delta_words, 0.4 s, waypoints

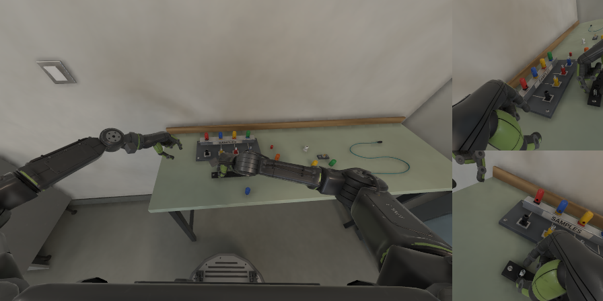R -28 552 364, -33 94 -5, -18 -1 98, 10, tips 15 29 124, 15 65 126, 6 43 74, -10 40 66, -21 39 60. L -214 485 419, 45 89 0, -58 29 -76, 22, tips 15 -21 124, 15 -73 125, 6 -44 74, -10 -40 66, -21 -39 60. Base. Camera 579, 0 75 66, 100 0 0

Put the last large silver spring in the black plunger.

R right 0 tipaway 0 close 9t500506500i500493500m500500500r500500500l499501499 L right 0t500500500i500500500m500500500r500500499l500500500 B500500500
